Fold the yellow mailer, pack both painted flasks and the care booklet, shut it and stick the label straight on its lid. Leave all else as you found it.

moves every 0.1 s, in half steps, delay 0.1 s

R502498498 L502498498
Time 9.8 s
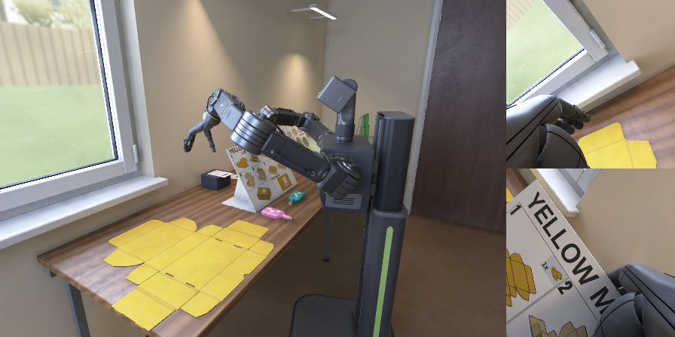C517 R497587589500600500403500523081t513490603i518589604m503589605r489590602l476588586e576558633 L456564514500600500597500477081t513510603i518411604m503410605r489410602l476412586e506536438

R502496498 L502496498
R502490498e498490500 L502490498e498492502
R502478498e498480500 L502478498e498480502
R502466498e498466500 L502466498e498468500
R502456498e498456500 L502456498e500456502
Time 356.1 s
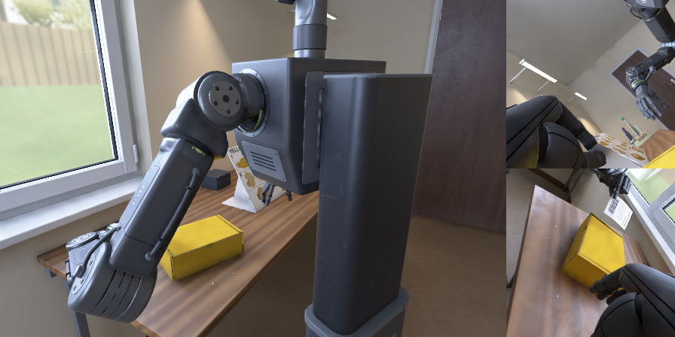C517 R520606488501600500407501463080t513493604i517586605m503586605r489586602l476585587e610565483 L446598436553553566466585460000t513467604i514457605m505463556r491465550l482466545e454574343

R381512498 L571512567502524502500e483520560
R384512497 L562522556502518502500e484514550
R383512499 L552534540e493514541
R400510498 L539542527
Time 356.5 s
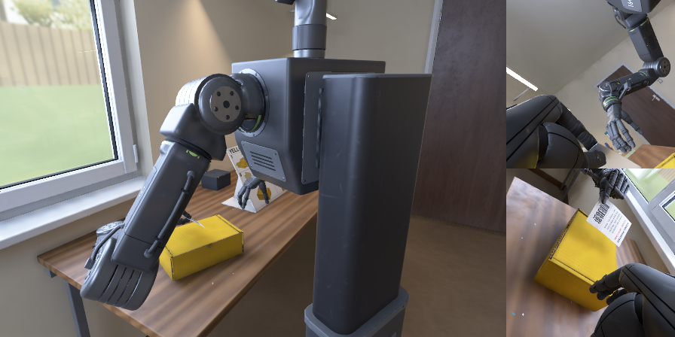C517 R502608488501600500407501462080t513493604i517586605m503586605r489586602l476585587e594572485 L457600446560553560460585465000t513467604i514457605m505463556r491465550l482466545e452577351

R436506499 L526544517500502500500
R472502499502500502500 L515542508
L506536501
L500532496
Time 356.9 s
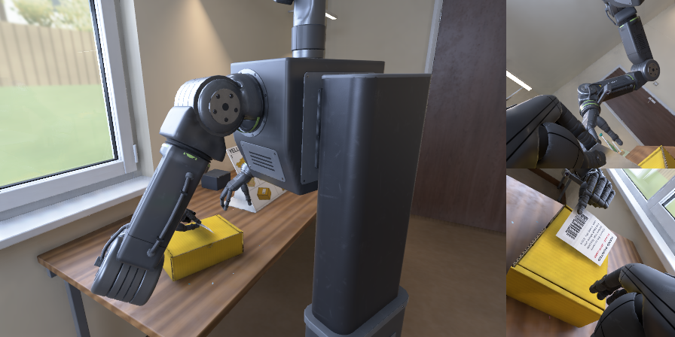C517 R489609488501600500407501462080t513493604i517586605m503586605r489586602l476585587e581575485 L462608449562553558460585466000t513467604i514458605m505463556r491465550l482466545e454580356

L495528493e495500509
L491526491e487496507
L489524491e485494506
L491520491e487494507
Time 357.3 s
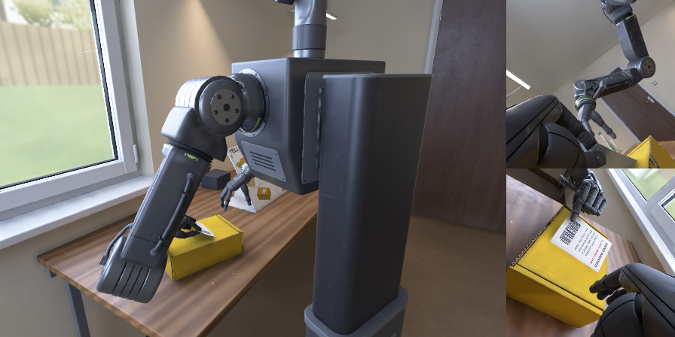C517 R489609488500600500407500462080t513493604i517586605m503586605r489586602l476585587e581575485 L461613448562553558460585466000t513467604i514458605m505463556r491465550l482466545e452580358

hold
L498506498
hold
hold
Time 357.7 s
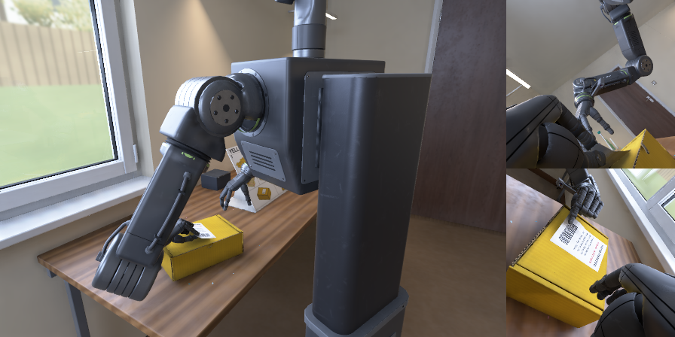C517 R489609488500600500407500462080t513493604i517586605m503586605r489586602l476585587e581575485 L460615448562553558460585466000t513467604i514458605m505463556r491465550l482466545e452579358

hold
R493502471503494494500e485500504 L504498500
R482506444505486491500e468494512
R475508423508482485500e454492517 L506500501
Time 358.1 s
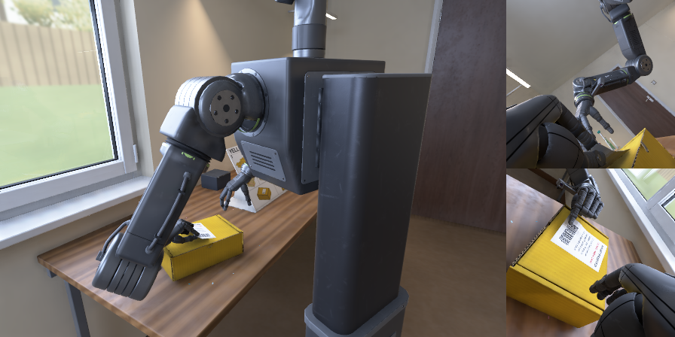C517 R489610486502600501408502461080t513493604i517586605m503586605r489586602l476585587e580575486 L460615448562553558460585466000t513467604i514458605m505463556r491465550l482466545e452579358

R471508418508482483500e445486524
R473508418508482485500e440480527
R475508423508482485500e439482521 L502500500
R478510429508484487500e440484513
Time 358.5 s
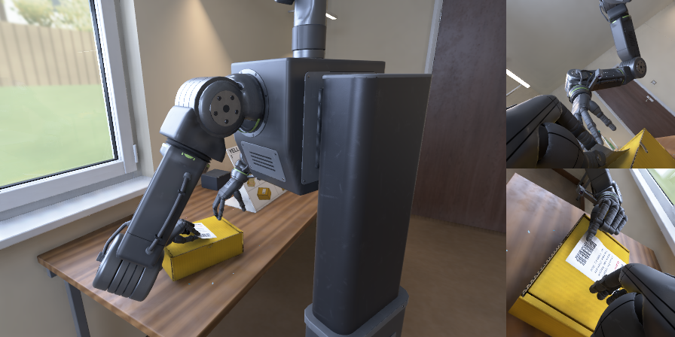C517 R484611473511599507413513452080t513493604i517586605m503586605r489586602l476585587e570572489 L460616448562553558460585466000t513467604i514458605m505463556r491465550l482466545e452580358

R481512437505486489500e443486507
R485516452505490493500e457492503
R490518467503492494500
R496522479
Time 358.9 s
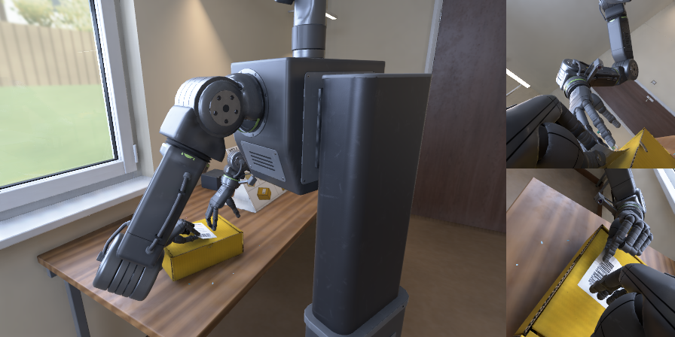C517 R480614464517598511418520446080t513493604i517586605m503586605r489586602l476585587e562571490 L460616448562553558460585466000t513467604i514458605m505463556r491465550l482466545e452580358

R499522488
R501516492
hold
hold
